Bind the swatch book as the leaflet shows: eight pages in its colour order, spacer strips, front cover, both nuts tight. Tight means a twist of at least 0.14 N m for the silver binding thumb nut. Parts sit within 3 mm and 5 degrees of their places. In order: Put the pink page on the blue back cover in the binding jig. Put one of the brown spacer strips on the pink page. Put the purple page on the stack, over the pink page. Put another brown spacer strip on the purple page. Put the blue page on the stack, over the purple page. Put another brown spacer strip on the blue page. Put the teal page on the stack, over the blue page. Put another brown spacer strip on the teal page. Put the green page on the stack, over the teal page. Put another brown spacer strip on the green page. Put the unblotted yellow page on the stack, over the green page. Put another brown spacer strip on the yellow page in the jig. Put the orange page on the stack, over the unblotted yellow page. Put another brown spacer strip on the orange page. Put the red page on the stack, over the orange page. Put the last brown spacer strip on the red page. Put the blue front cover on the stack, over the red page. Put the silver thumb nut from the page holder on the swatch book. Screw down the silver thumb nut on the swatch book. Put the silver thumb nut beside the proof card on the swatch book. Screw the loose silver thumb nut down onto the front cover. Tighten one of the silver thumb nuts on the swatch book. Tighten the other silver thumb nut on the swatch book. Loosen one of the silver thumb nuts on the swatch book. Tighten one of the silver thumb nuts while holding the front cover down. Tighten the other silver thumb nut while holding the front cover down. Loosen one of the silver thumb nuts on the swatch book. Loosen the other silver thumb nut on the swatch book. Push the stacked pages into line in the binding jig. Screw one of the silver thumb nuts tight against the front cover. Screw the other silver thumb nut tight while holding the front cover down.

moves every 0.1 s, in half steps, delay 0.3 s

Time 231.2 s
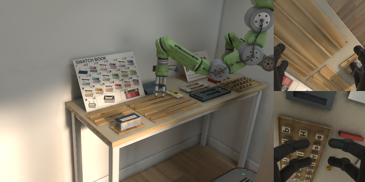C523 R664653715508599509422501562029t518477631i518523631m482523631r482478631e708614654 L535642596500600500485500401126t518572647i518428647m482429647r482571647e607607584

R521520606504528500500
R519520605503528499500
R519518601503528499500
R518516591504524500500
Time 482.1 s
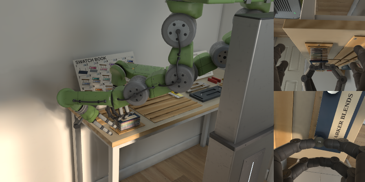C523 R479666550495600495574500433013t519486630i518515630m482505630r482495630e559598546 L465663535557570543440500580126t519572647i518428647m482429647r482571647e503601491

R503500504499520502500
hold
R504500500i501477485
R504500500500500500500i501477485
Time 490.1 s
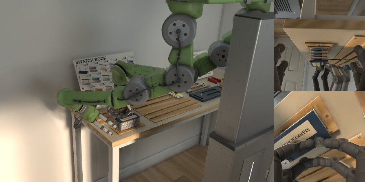C523 R482666558499600506400500492013t518486630i518515631m482505630r482495630e559600546 L465663535557570543440500580126t519572647i518428647m482429647r482571647e503601491

R504500500500512500500i502477485
R504500500500514500500i502477485
R504500500500514500500i502477485
R504500500500514500500i502477485
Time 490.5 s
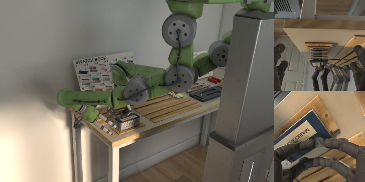C523 R482666558499600507400500497013t518486630i518515631m482505630r482495630e559600546 L465663535557570543440500580126t519572647i518428647m482429647r482571647e503601491

R504500500i502477485
Ri502477485
Ri502477485
Ri502477485
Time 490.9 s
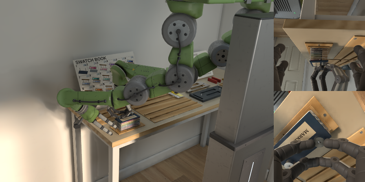C523 R482666558500600506400500506013t518486630i518515631m482505630r482495630e559600546 L465663535557570543440500580126t519572647i518428647m482429647r482571647e503601491

R503500499500502500500i502477485
R504500500500508500500i502477485
R504500500502518501500i502477485
R507500499502526501500i501477485
R507500499500532500500i501477485
R507500499500534500500i501477485
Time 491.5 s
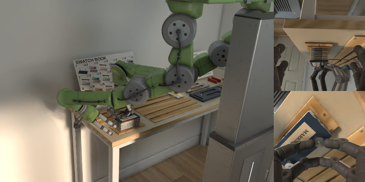C523 R482666558501600506401500510013t518486630i518515631m482505630r482495630e559600546 L465663535557570543440500580126t519572647i518428647m482429647r482571647e503601491

R508500497500534500500i501477485
R506500497500532500500
R505500498500526500500
R505500498500518500500
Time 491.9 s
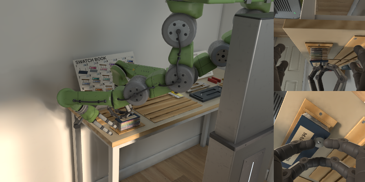C523 R484666558502600506405500532013t518486630i518515631m482505630r482495630e559600546 L465663535557570543440500580126t519572647i518428647m482429647r482571647e503601491

hold
hold
Rt501514491i501479487m500479485r500520486
Rt500507496i500489495m500490494r500510494
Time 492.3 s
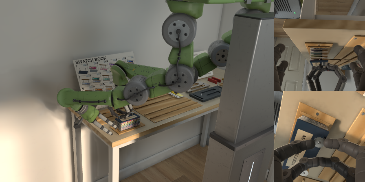C523 R484666557503600506412500547013t518486630i518515631m482505630r482495630e559600546 L465663535557570543440500580126t519572647i518428647m482429647r482571647e503601491

Rt500499500i500499500m500499500r500501500
Ri500501500m500501500r500499500
Rt500498500i500502500m500501500r500499500
Rt500498500i500503500m500502499r500499499
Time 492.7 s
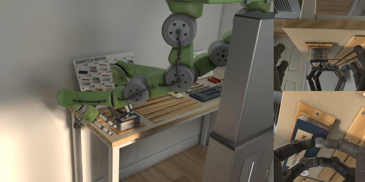C523 R484666557503600506412500547013t518486630i518515631m482505631r482495630e559601546 L465663535557570543440500580126t519572647i518428647m482429647r482571647e503601491

Rt500496500i500504500m500503499r500497499
Rt500492501i500508500m500512500r500488500
Rt500495500i500505500m500512500
Rt501499500i500502500
Ri500498500
